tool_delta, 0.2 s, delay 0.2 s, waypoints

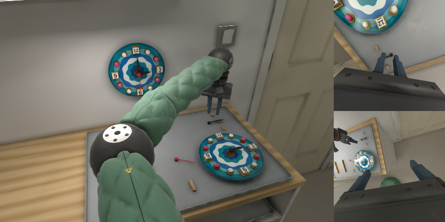R 539 232 586, -26 93 28, 94 17 30, 110. L 176 486 707, 0 100 -1, -94 0 35, 23. Camera 583, -1 57 82, 100 2 0

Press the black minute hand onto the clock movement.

R500500500500499499500 L476515539500500560500
